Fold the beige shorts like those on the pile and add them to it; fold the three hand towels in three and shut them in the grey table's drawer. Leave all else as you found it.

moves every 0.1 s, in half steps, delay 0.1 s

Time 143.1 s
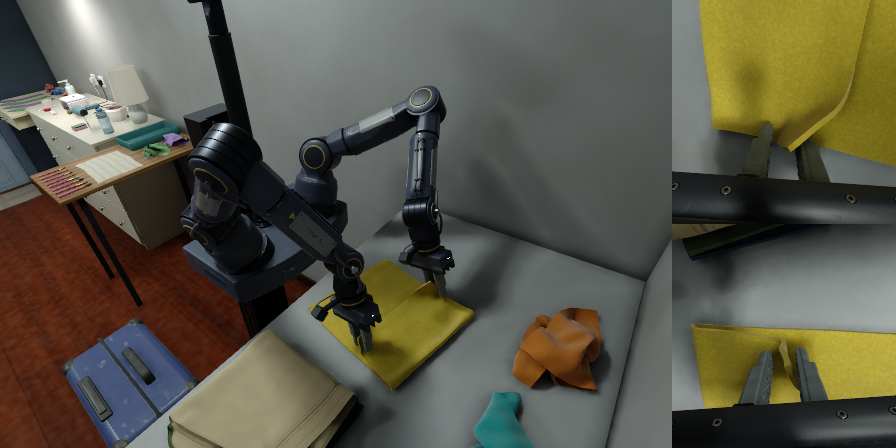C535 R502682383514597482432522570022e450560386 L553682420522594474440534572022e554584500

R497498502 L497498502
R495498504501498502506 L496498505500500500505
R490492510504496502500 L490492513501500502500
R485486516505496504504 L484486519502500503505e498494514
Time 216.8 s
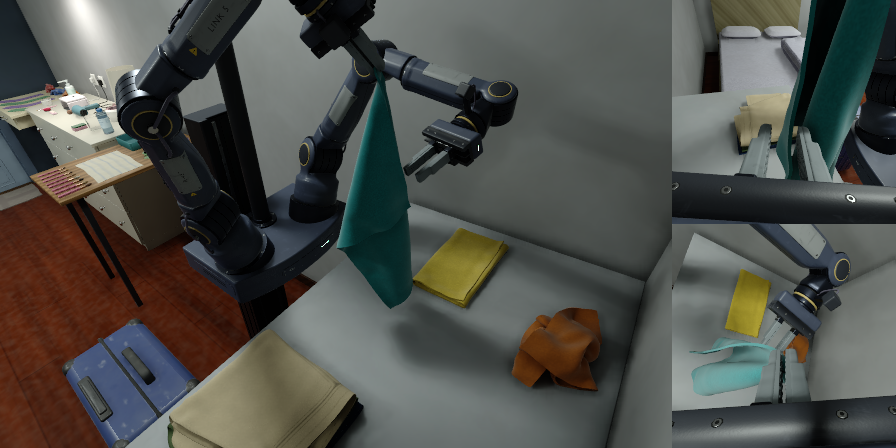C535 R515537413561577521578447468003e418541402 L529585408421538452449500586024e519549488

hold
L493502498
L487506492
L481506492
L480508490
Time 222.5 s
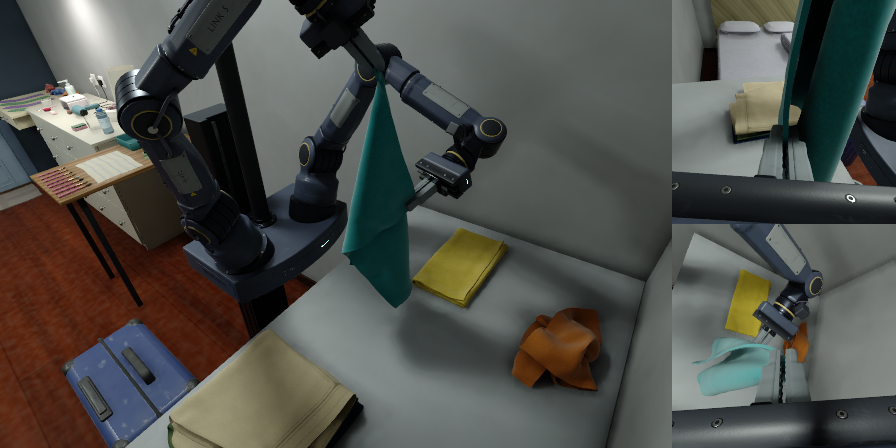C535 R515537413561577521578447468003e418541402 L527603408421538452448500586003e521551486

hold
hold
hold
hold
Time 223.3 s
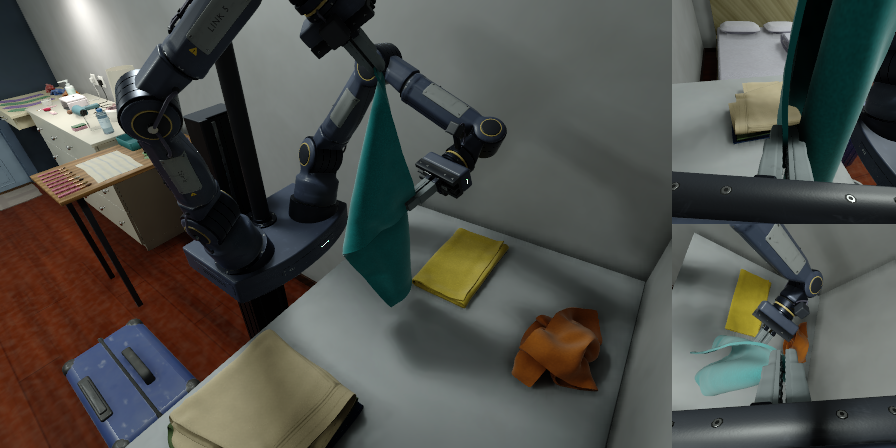C535 R515537413561577521578447468003e418541402 L527603409421538452449500586003e521551486

hold
hold
hold
hold
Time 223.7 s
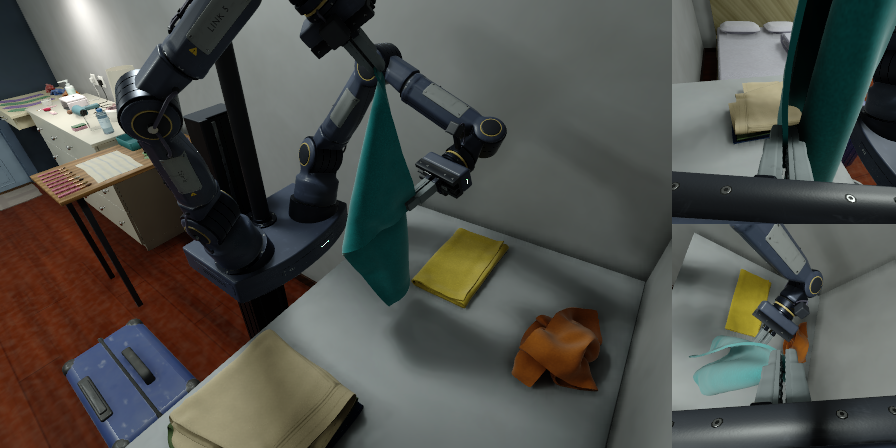C535 R515537413561577521578447468003e418541402 L527603409421538452449500586003e521551486

hold
hold
hold
hold
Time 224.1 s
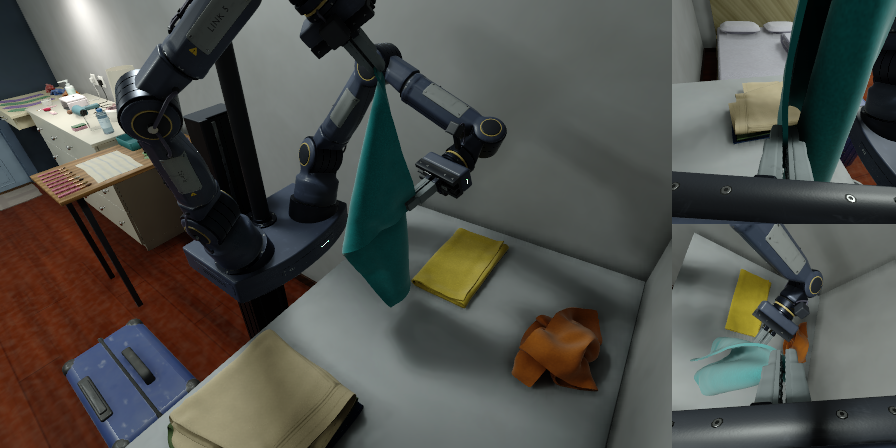C535 R515537413561577521578447468003e418541402 L527603409421538452449500586003e521551486

hold
hold
hold
hold
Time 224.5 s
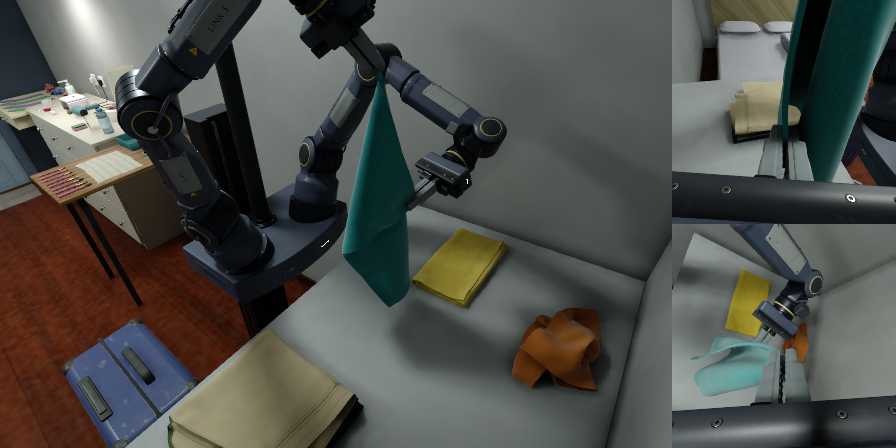C535 R515537413561577521578447468003e418541402 L527603409421538452449500586003e521551486

hold
hold
hold
hold
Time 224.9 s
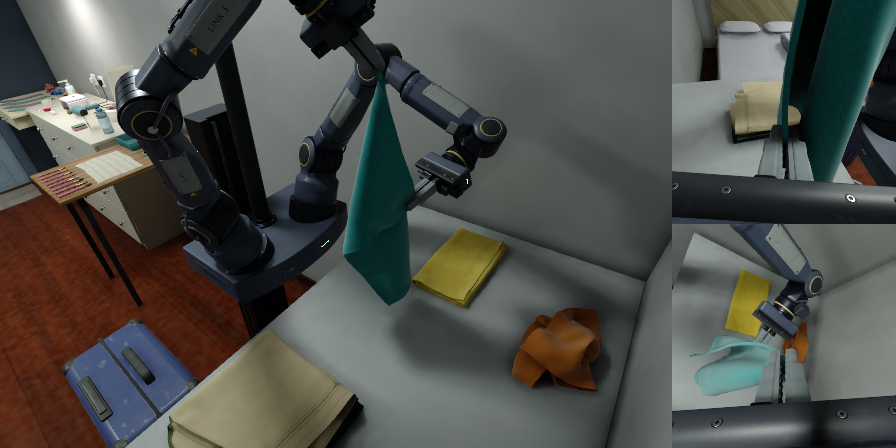C535 R515537413561577521578447468003e418541402 L527603409421538452449500586003e521551486

hold
hold
hold
hold
hold
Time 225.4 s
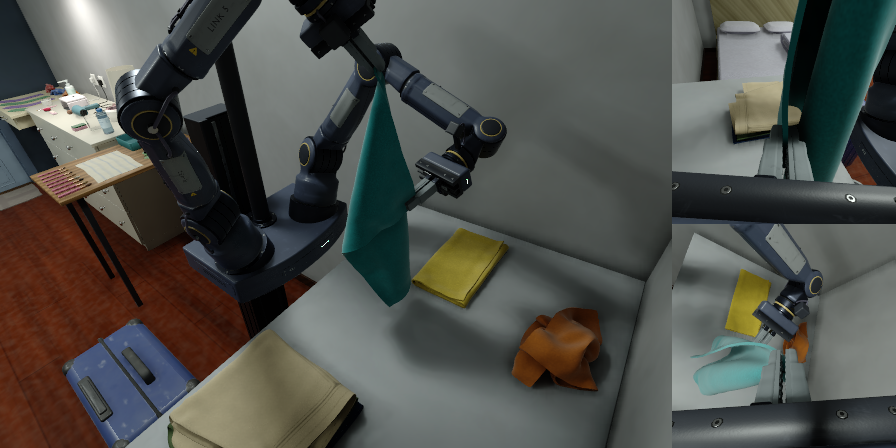C535 R515537413561577521578447468003e418541402 L527603409421538452449500586003e521551486

hold
hold
hold
hold
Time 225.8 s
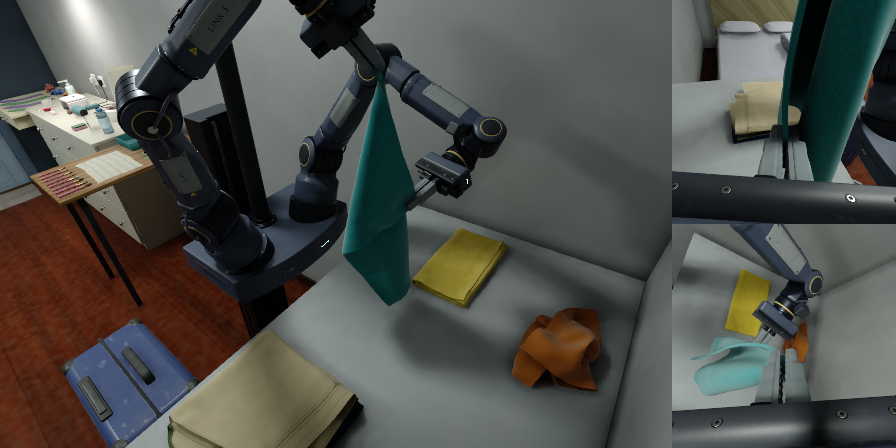C535 R515537413561577521578447468003e418541402 L527603409421538452449500586003e521551486

hold
hold
hold
hold
R494500499496494501500 L502494506501498494500
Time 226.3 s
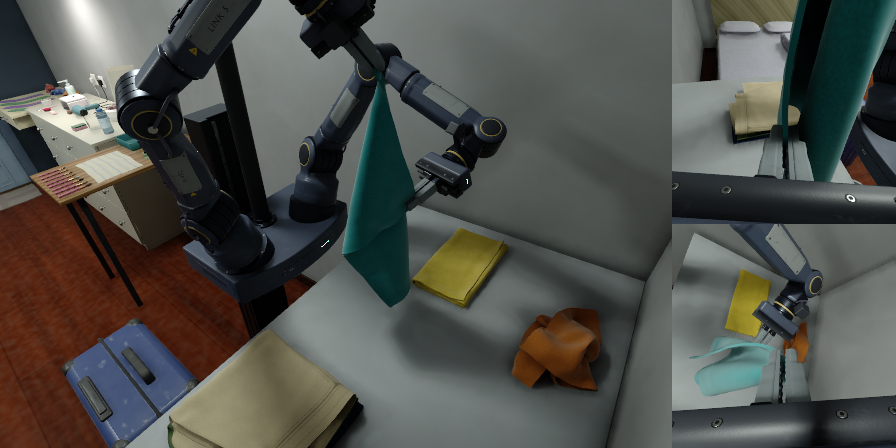C535 R515537413561577521578447468003e418541402 L527603409421538452449500586003e521551486

R491502494490490503500 L506490511503496490500
R488504491485486504500 L508488514503494488500
R488504491485486504500 L509488516505494486500
R488504491485484504500 L509484516505494486500
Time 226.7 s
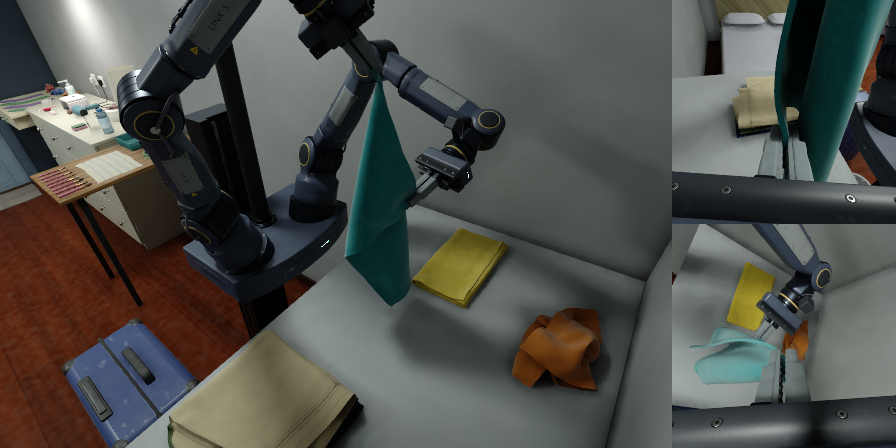C535 R513538412557580520582446478003e420542401 L529602411425544451446502584003e518548490

R487506490485484504500 L509482516506494485500e478484514
R486506488482484503500 L510482517508492484500e475482514
R485506486481482504500e508504491 L510480517507492482500
R483504488481480504500e511504492 L509478518507492482500
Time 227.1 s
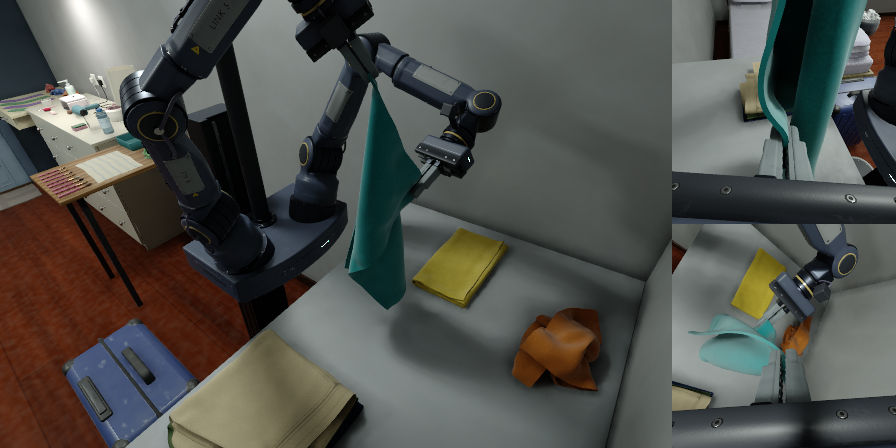C535 R511539410554583517584447492003e421542401 L531599413432553450443503582003e514545492

R484506485481480504500 L509476518507490482500
R482508486479480506500 L509474518507490482500
R482508486479480506500 L509472518507490480500
R482508483479478506500 L509470518507490480500
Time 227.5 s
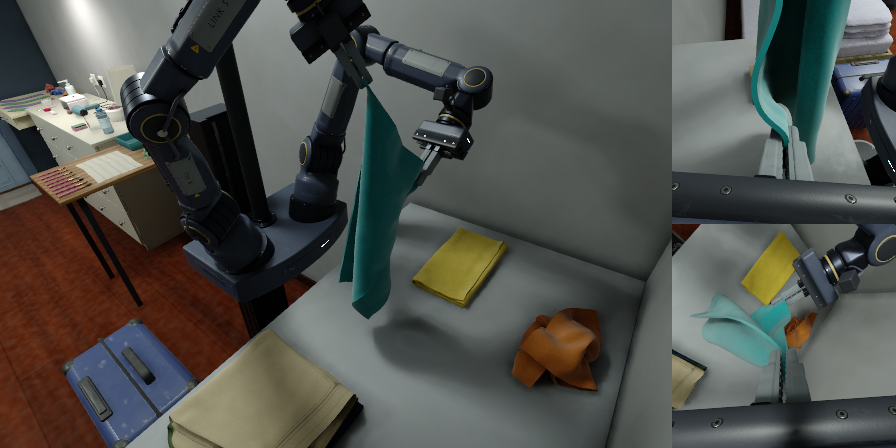C535 R508541406548587512586450512003e422542400 L533594417442564449438507578003e509541498

R481508482478478504500 L507468520507490480500
R482506483478478504500 L506468518508490481500
R481506482478478507500 L505466516509490478500
R481508482478478507500 L505464516507490477500
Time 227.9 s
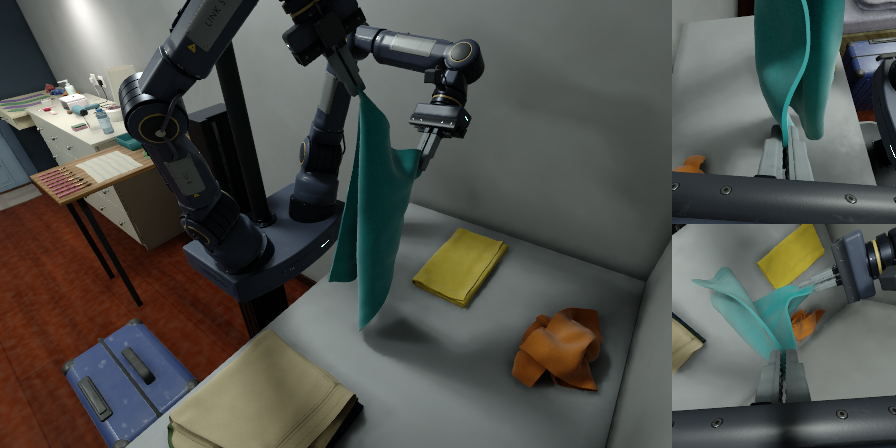C535 R504543402543590505583458536003e421542400 L535587421458575450434512574003e503538506

R481510482478478504500 L505464516509488476500
R480508483478478504500 L502464519511488474500
R480506483479480506500 L499462518511486472500
R481508484481480504500 L499462518509486473500
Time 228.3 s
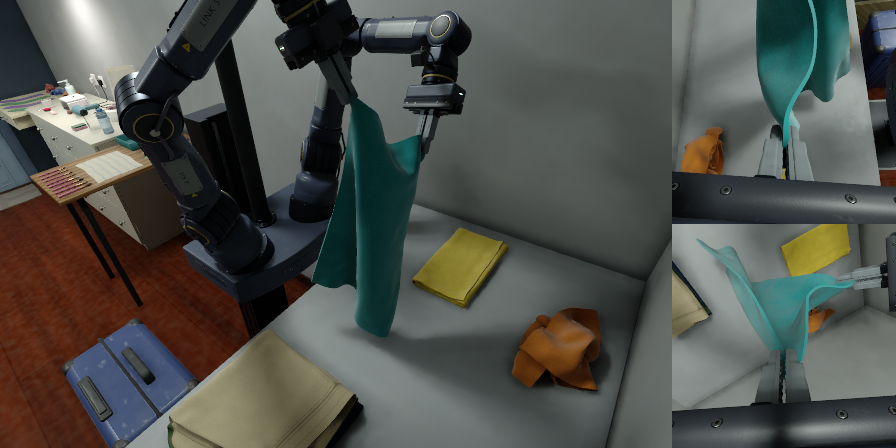C535 R501545398540592498578467553003e419542400 L536580424474584452431519570003e499537511

R481508482481480504500 L497458520511486474500
R480506483481482504500 L496458521511488474500
R482508483484482505500 L494460519509488476500
R484508485484482505500 L493460520509488476500
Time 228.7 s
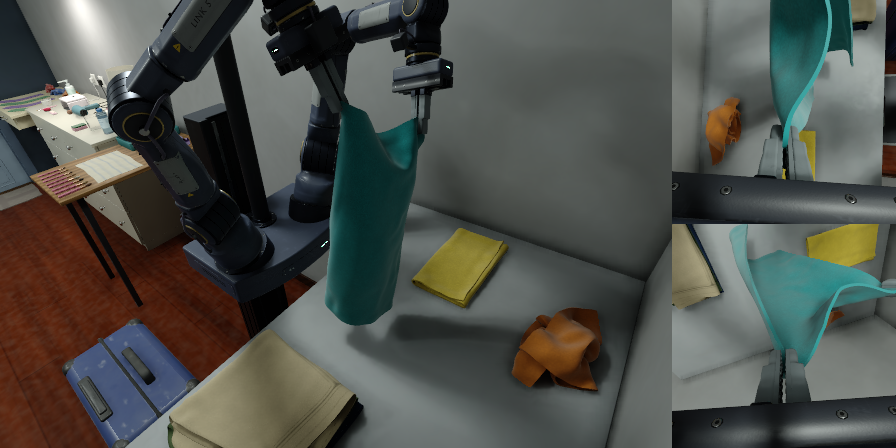C535 R497546394537592490570479568003e415542401 L536572428496590458429527565003e495536516

R484506485482484503500 L490458520510490477500
R483506488482484503500 L490460520509490478500
R483506488485484504500 L490464517507490480500
R486506488487486502500 L490462517507490480500
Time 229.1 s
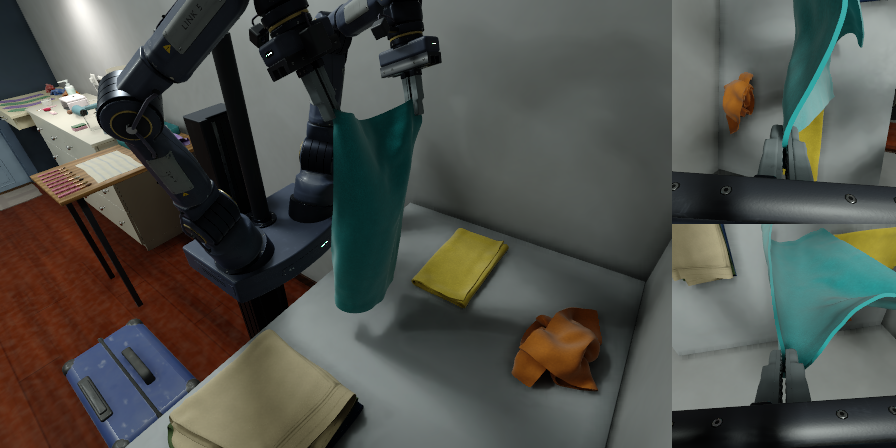C535 R494549390536592483561491579003e410541402 L535563433516592465429536561003e493536519

R486504488487488502500 L489464516508492481500
R487504490488488504500 L489466516508492484500
R488504491490488503500 L490472513505492486500
R492502496 L493482508503496490500
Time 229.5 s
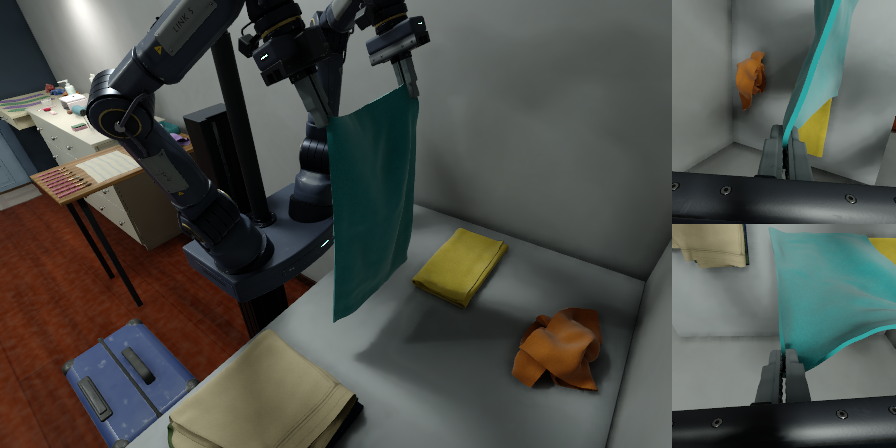C535 R492550387535591478553500585003e406541404 L533555436530591472430541558003e491535519

R496500501497498500500 L496494505
R498498501
hold
hold
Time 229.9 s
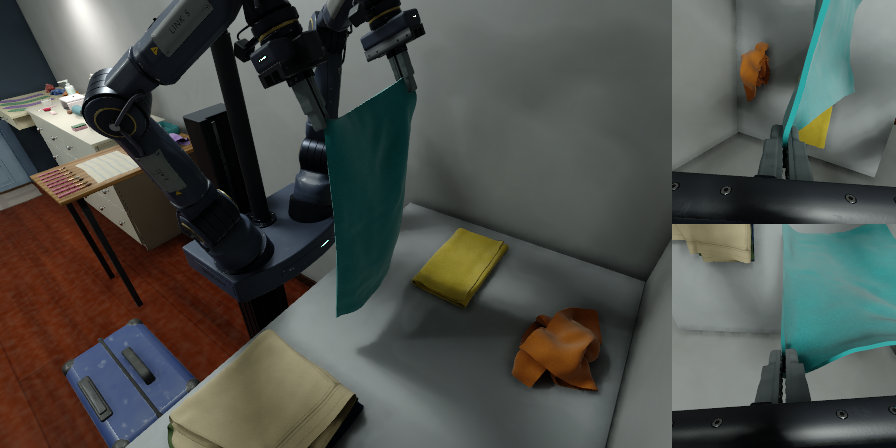C535 R491550387536590477551502586003e405541404 L532554436533591473431542558003e491535519

hold
R498498504
R501498504
hold
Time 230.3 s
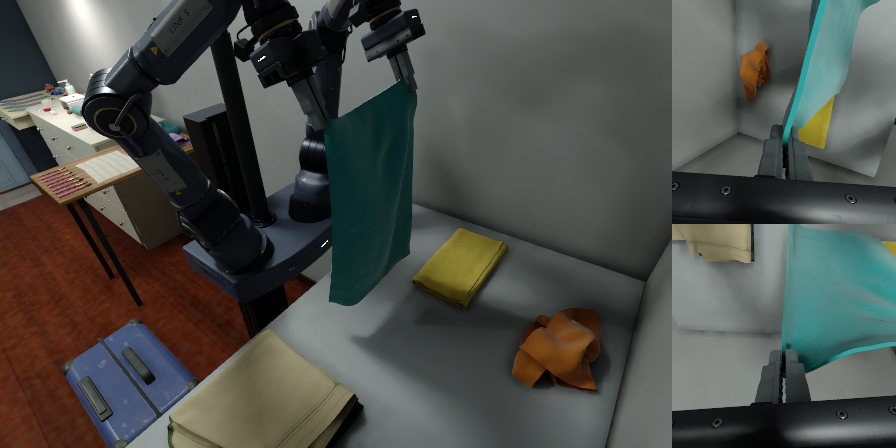C535 R491550387536590477551502586003e405540404 L532554436533591473431542558003e491535519

hold
hold
hold
hold
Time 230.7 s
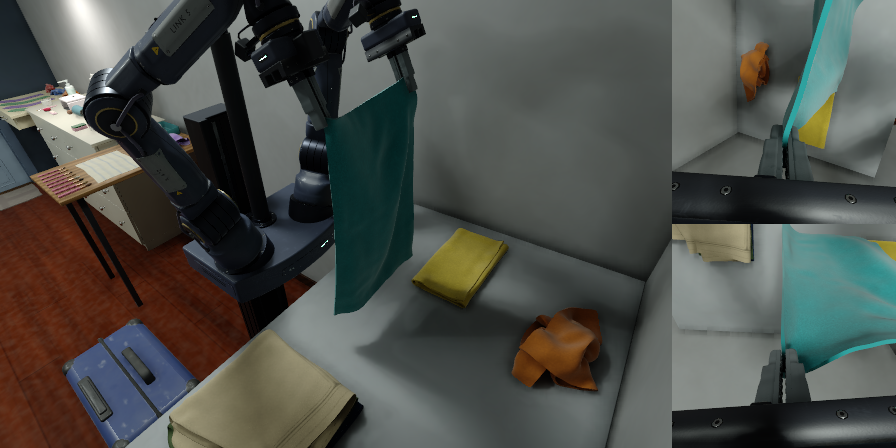C535 R491550387536590477551502586003e405541404 L532554436533591473431542558003e491535519

hold
hold
hold
hold
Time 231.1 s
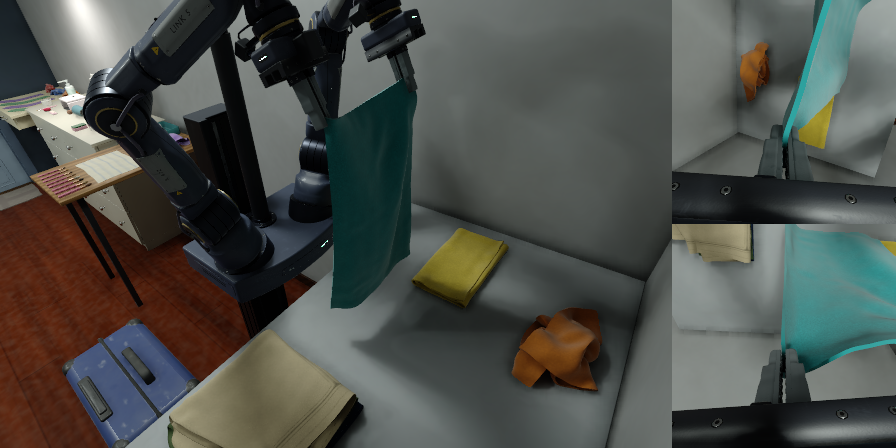C535 R491550387536590477551502586003e405541404 L532554436533591473431542558003e491535519

hold
hold
hold
hold
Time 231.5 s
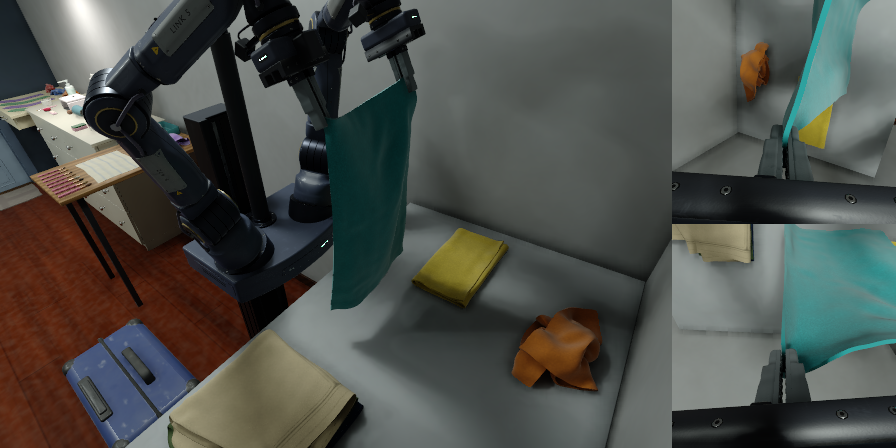C535 R491550387536590477551502586003e405541404 L532554436533591473431542558003e491535519

hold
hold
hold
hold
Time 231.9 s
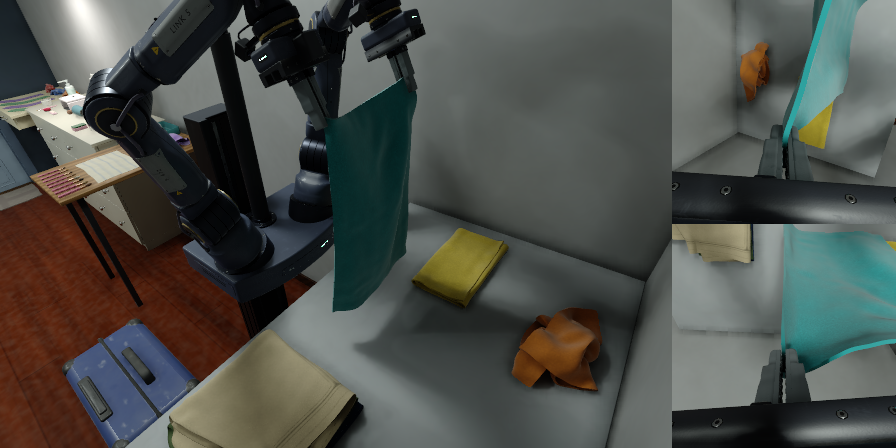C535 R491550387536590477551502586003e405541404 L532554436533591473431542558003e491535519

hold
hold
hold
hold
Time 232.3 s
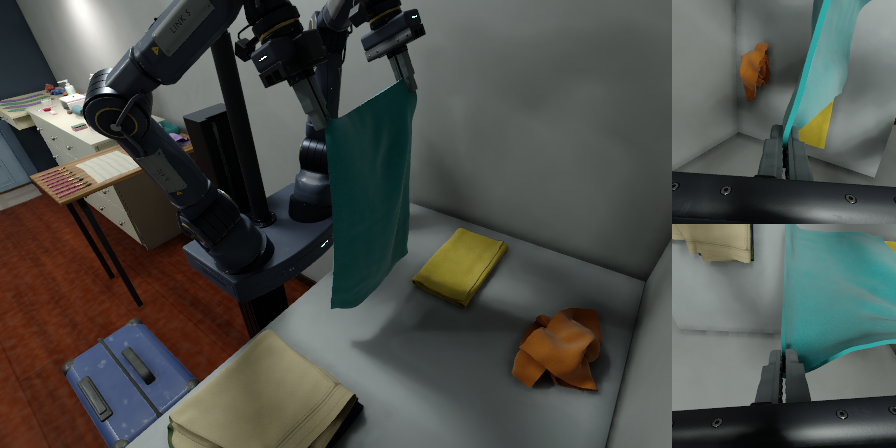C535 R491550387536590477551502586003e405541404 L532554436533591473431542558003e491535519

hold
hold
hold
hold
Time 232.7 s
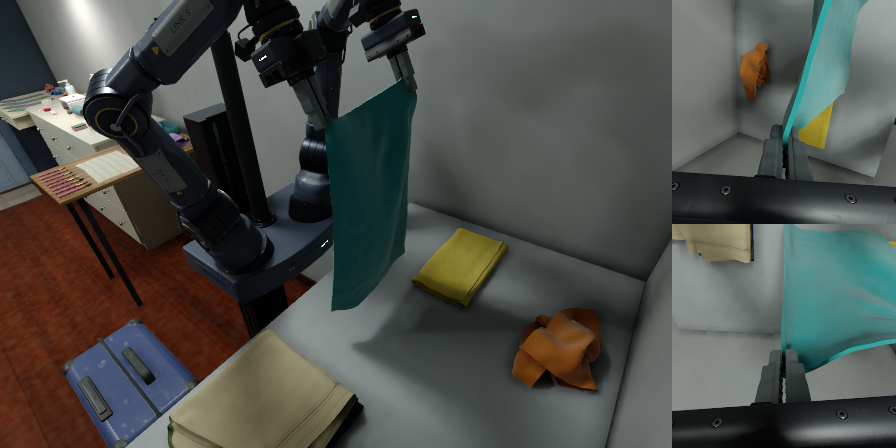C535 R491550387536590477551502586003e405541404 L532554436533591473431542558003e491535519

hold
hold
hold
hold
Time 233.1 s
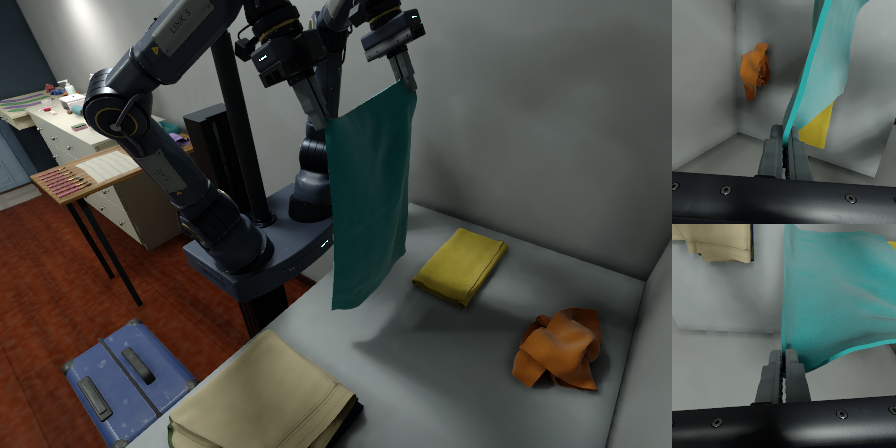C535 R491550387536590477551502586003e405541404 L532554436533591473431542558003e491535519

hold
hold
R481500514 L484498515
R465500527501500502500 L468500527500500500500
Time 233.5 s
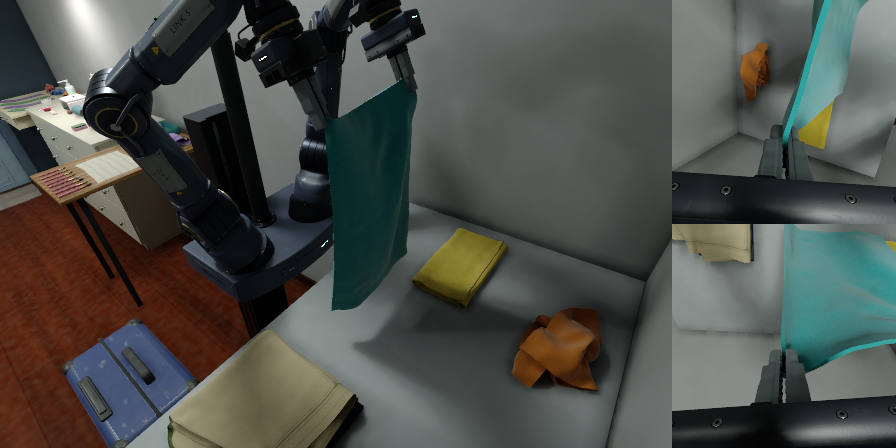C535 R491550387536590477551502586003e405541404 L532554436533591473431542558003e491535519

R457500535 L457500535501500502500
R457502535501500502500 L457504535
R455506534502500503500 L457506535501500502500
R451508535 L453508538502500503500
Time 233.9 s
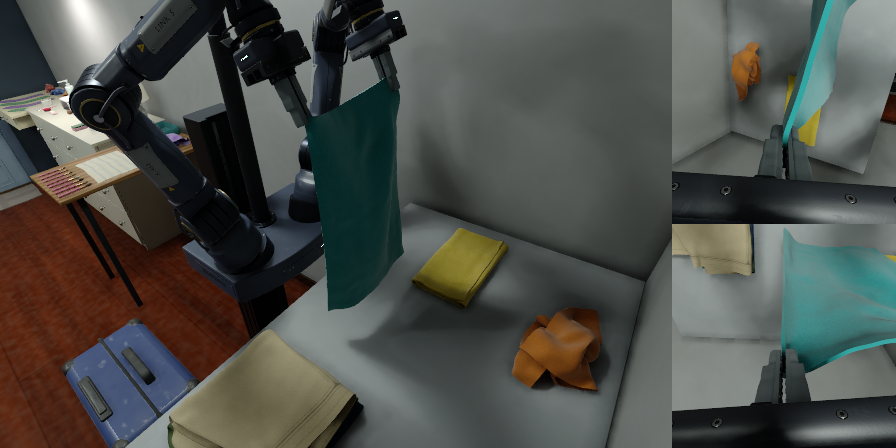C535 R481551395535591478551501586003e395539413 L522555444532591474431541559003e493537528

R448508537502500503500 L449510539
R446510541504500505500 L446512541502500503500
R439518546505500506500 L441518545505500506500
R435528550505500506500 L436526548506500508500
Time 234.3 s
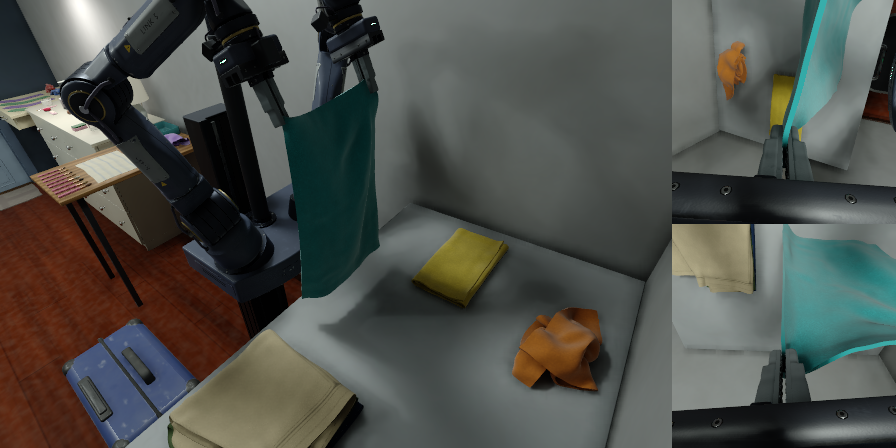C535 R471553402532592480551501586003e388539421 L513557451530592475430539560003e496539534

R443534543506500508500 L443536543506500508500
R454544535506500508500e462514549 L454546535506500508500
R479558516505500506500e473512538 L479558516e522514519
R503566498 L503566498e517510512
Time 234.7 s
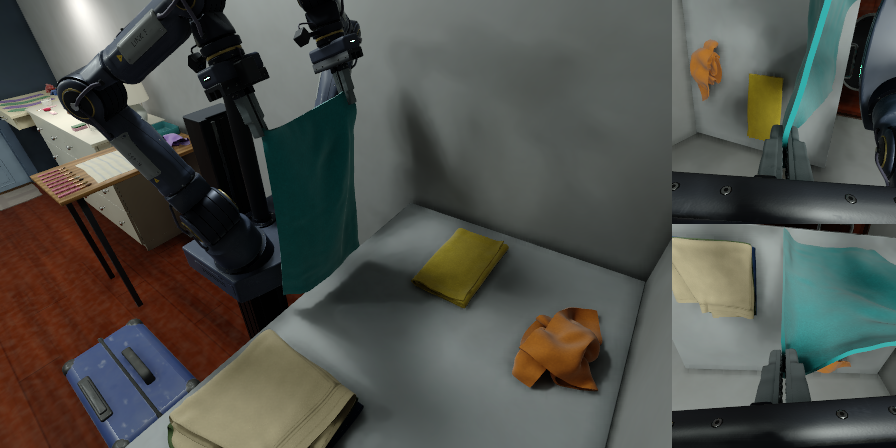C535 R460562410528595483551500586003e377542433 L502566459525595479428533561003e501542541

R529558475500500500500 L527558477e503502500
R545542461 L545542463500498500500
R555534451499500498500 L555532453499500498500
R559534448498500497500 L558532451498500497500
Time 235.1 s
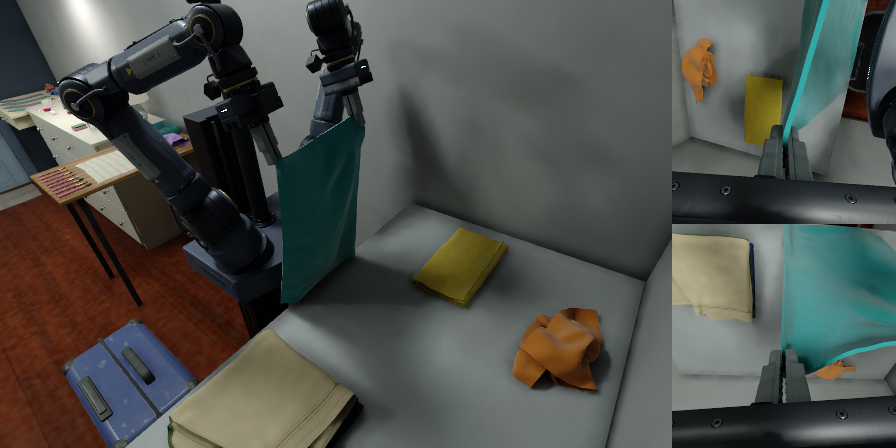C535 R467573404527595484551500586003e378542432 L509577454525595480427532561003e501543541

R558536451496500495500 L555536453496500495500
R555540453 L552540456
R552544456498500497500 L550542457495500496500
R550546457498500497500 L549542458
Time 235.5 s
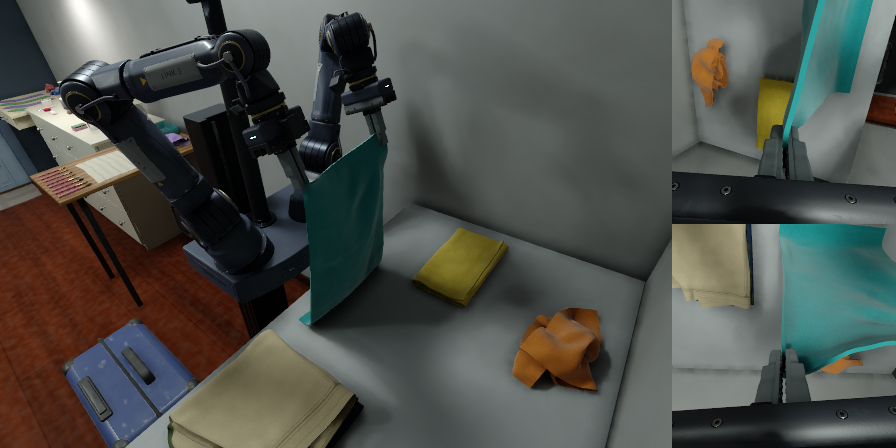C535 R481583392529594482551500586003e388539420 L522587443527594478428535560003e495539533

R548546461496500495500 L548544461498500497500
R545544463 L545544463498500497500
R542546466498500497500 L542544466496500495500
R540546467498500497500 L539546468
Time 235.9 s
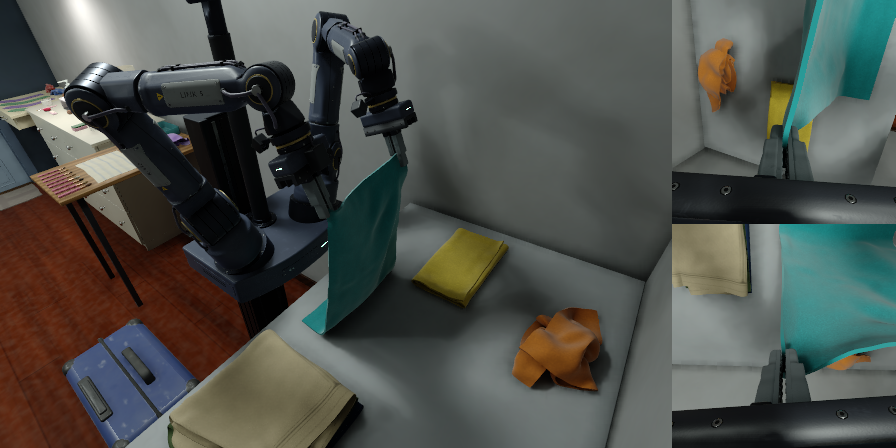C535 R490592385531593481551501586003e394539414 L531595436528593477429537560003e493537525

R537546469498500497500 L537544469496500498500e486492448
R535544471498500497500 L533542470496500498500
R532544473498500497500 L529542473
R529542475498500497500 L529542475498500497500
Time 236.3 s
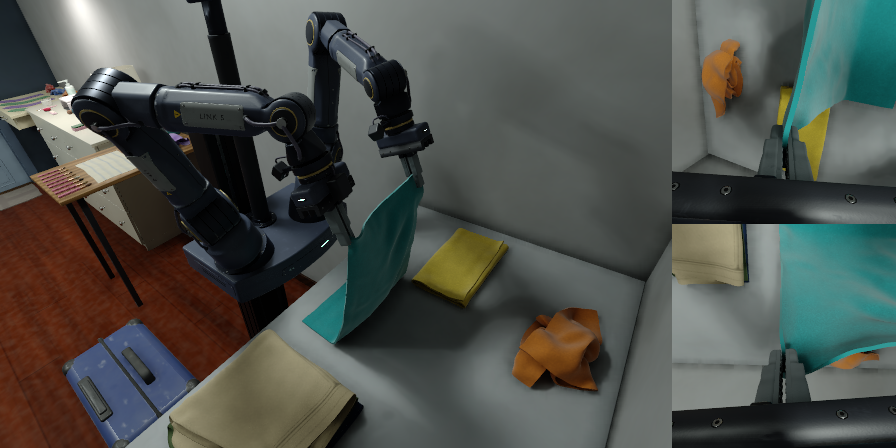C535 R499603377533592480551501586003e403541404 L539607428530592475429538559003e490535512

R527540477498500497500 L529538478
R527538479 L526538481498500497500
R522534483 L522534483
R519530486498500497500 L519532486496500498500
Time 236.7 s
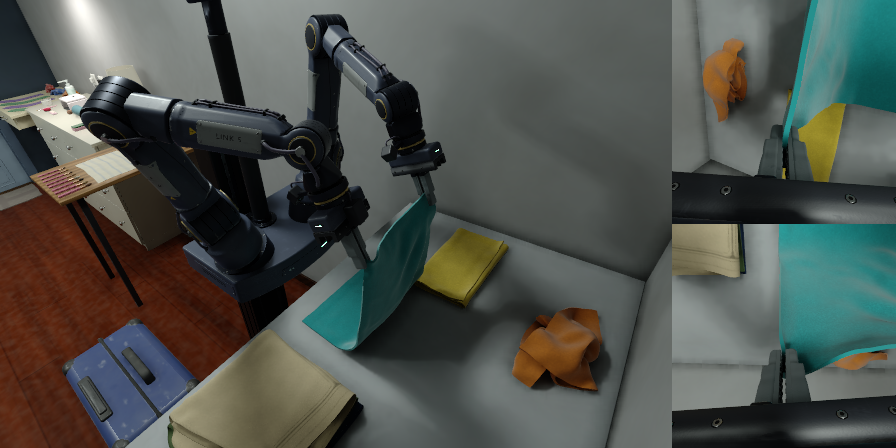C535 R504611373534592479551501586003e408543399 L545614424531592475430540559003e490535505

R511518492 L511518492
hold
hold
hold
